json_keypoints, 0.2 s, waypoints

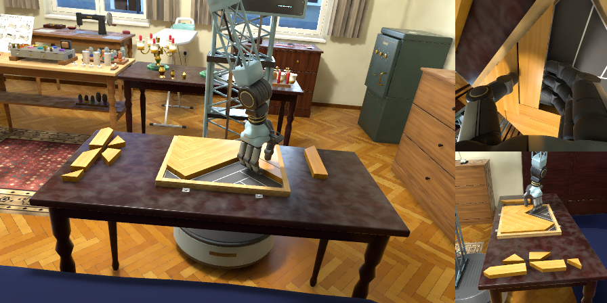R 536 99 48, -22 20 -96, 69 -67 -29, 50, tips 0 -37 176, 30 36 178, 0 36 178, -30 35 178. Camera 1653 -26 612, -90 0 -43, -4 100 8
{"arm": {"points": [562.2, 76.0, 162.6, 512.4, 122.7, 58.0, 560.2, 76.2, 37.7], "thumb": [0.0, -37.5, 176.0], "index": [30.3, 35.5, 178.0], "middle": [0.0, 35.5, 178.1], "ring": [-30.3, 35.5, 178.0]}}

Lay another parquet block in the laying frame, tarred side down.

{"arm": {"points": [563.0, 76.7, 162.8, 510.2, 125.1, 59.3, 562.8, 74.1, 36.9], "thumb": [0.0, -41.0, 176.0], "index": [30.3, 38.4, 178.0], "middle": [0.0, 38.4, 178.1], "ring": [-30.3, 38.4, 178.0]}}
